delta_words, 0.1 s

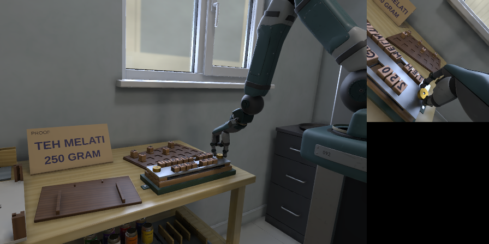R 157 296 884, 0 100 0, -60 1 80, 4, tips 4 33 125, 28 60 126, 7 44 70. Base. Camera 365, 1 20 98, 100 -5 0

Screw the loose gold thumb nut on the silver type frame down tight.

R right 0 tipaway 0 close 4t512508497i494492496m500500500 B500500500
